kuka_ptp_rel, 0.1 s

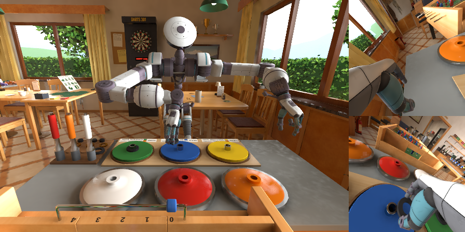R joints 99 36 -92 124 -147 100 -74, 620 -43 96, 1 0 -100, 94 -34 0, 60, tips 22 17 153, 30 96 154, 6 98 154. L joints 94 87 -75 109 56 -56 54, 665 576 172, -1 0 -100, -94 -35 1, 35, tips 21 -20 153, 21 -96 155, 8 -54 93. Torso joints 406. Base. Camera 1502 -51 505, -96 1 -29, 1 100 1

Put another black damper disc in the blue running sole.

R: PTP_REL {A1 0.93, A2 -1.41, A3 -1.15, A4 -0.80, A5 0.57, A6 -0.14, A7 1.19}
R: GRIP(44.4)
L: PTP_REL {A1 0.04, A2 0.01, A3 0.03, A4 0.08, A5 -0.02, A6 -0.09, A7 0.04}
L: GRIP(35.0)
